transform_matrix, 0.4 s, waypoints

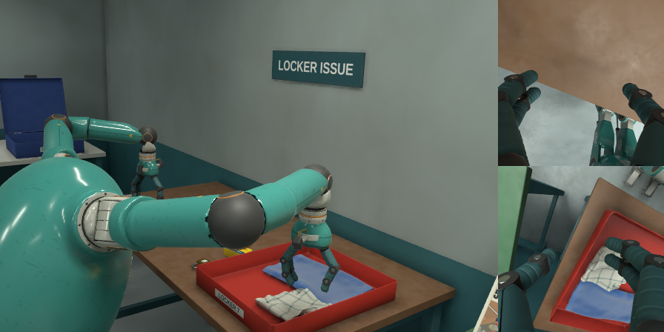R 430 -418 974, 0 1 -100, -47 88 0, 60, tips 0 -39 146, 12 38 147, -12 38 147. L 419 467 933, -1 1 -100, 38 -93 -1, 104, tips 0 61 145, 12 -60 146, -12 -59 146. Base. Camera -257 -1168 1472, 55 80 -23, 83 -56 3
right matrix: -0.882 -0.470 0.004 0.430 -0.470 0.882 0.007 -0.418 -0.007 0.004 -1.000 0.974; gripper: 0.060; thumb: 0.000 -0.039 0.146; index: 0.012 0.038 0.147; middle: -0.012 0.038 0.147
left matrix: 0.926 0.377 -0.005 0.419 0.377 -0.926 0.014 0.467 0.000 -0.015 -1.000 0.933; gripper: 0.104; thumb: 0.000 0.061 0.145; index: 0.012 -0.060 0.146; middle: -0.012 -0.059 0.146
base: 0.000 0.000 0.000

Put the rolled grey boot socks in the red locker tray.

right matrix: -0.955 -0.295 0.000 0.426 -0.295 0.955 0.006 -0.434 -0.002 0.006 -1.000 0.977
left matrix: 0.983 0.182 -0.006 0.399 0.182 -0.983 0.016 0.610 -0.003 -0.016 -1.000 0.919; middle: -0.012 -0.060 0.146
